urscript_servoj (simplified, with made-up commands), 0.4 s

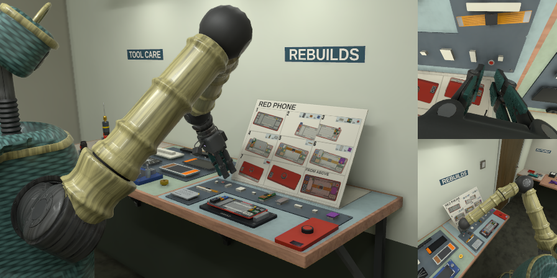R joints 137 13 49 110 -78 -55 95, 722 37 51, 41 -8 -91, 20 98 0, 23. Torso joints 442. Camera -222 -1063 494, 61 76 -23, 77 -63 -4
servoj([2.3980, 0.2320, 0.8560, 1.9208, -1.3585, -0.9681, 1.6498])
rq_move(202)
set_torso([0.442])

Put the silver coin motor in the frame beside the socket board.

servoj([2.3896, 0.2245, 0.8426, 1.9280, -1.3779, -0.9478, 1.6689])
